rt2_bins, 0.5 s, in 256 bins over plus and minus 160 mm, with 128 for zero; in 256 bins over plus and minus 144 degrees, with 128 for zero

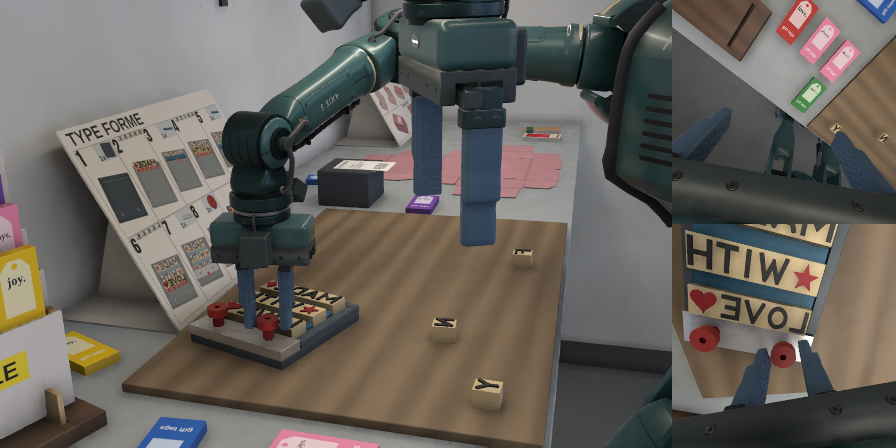R 529 -37 65, 0 0 -100, -99 12 0, 32. L 353 270 289, 0 0 -100, 18 -98 0, 110. Base. Camera 407 775 430, 5 -95 -30, -100 -4 -3

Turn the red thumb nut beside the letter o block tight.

0 128 128 128 128 128 182 182 128 128 128 128 128 128 0 128 128 128
